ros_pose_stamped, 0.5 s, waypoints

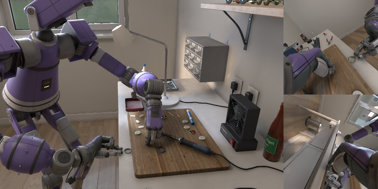R 526 -2 772, 68 70 -21, -71 70 6, 0, tips 15 38 124, 16 55 126, 6 44 74, -10 41 66. L 601 92 791, -3 -11 -99, -71 70 -5, 0, tips 15 -45 122, 23 -48 124, 6 -46 122, -10 -43 56. Camera 1049 -498 1316, -58 71 -40, 78 63 -1
right_pose: {position: {x: 0.5257, y: -0.0024, z: 0.7716}, orientation: {x: -0.280, y: 0.725, z: 0.264, w: 0.571}}
right_gripper: {position: 0.0000}
right_thumb: {thumb_x: 0.0153, thumb_y: 0.0377, thumb_z: 0.1245}
right_index: {index_x: 0.0161, index_y: 0.0554, index_z: 0.1256}
right_middle: {middle_x: 0.0064, middle_y: 0.0437, middle_z: 0.0740}
right_ring: {ring_x: -0.0100, ring_y: 0.0405, ring_z: 0.0663}
left_pose: {position: {x: 0.6009, y: 0.0923, z: 0.7907}, orientation: {x: 0.383, y: -0.922, z: 0.044, w: 0.036}}
left_gripper: {position: 0.0000}
left_thumb: {thumb_x: 0.0150, thumb_y: -0.0453, thumb_z: 0.1225}
left_index: {index_x: 0.0232, index_y: -0.0476, index_z: 0.1244}
left_middle: {middle_x: 0.0058, middle_y: -0.0464, middle_z: 0.1224}
left_ring: {ring_x: -0.0100, ring_y: -0.0431, ring_z: 0.0558}

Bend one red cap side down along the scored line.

right_pose: {position: {x: 0.5275, y: 0.0024, z: 0.7672}, orientation: {x: -0.248, y: 0.737, z: 0.239, w: 0.582}}
right_gripper: {position: 0.0001}
right_thumb: {thumb_x: 0.0151, thumb_y: 0.0379, thumb_z: 0.1244}
right_index: {index_x: 0.0160, index_y: 0.0558, index_z: 0.1251}
right_middle: {middle_x: 0.0064, middle_y: 0.0437, middle_z: 0.0741}
right_ring: {ring_x: -0.0100, ring_y: 0.0405, ring_z: 0.0664}
left_pose: {position: {x: 0.5966, y: 0.0911, z: 0.7677}, orientation: {x: 0.383, y: -0.922, z: 0.035, w: 0.043}}
left_thumb: {thumb_x: 0.0212, thumb_y: -0.0803, thumb_z: 0.1009}
left_index: {index_x: 0.0179, index_y: -0.0304, index_z: 0.1150}
left_middle: {middle_x: 0.0038, middle_y: -0.0312, middle_z: 0.1128}
left_ring: {ring_x: -0.0100, ring_y: -0.0433, ring_z: 0.0564}
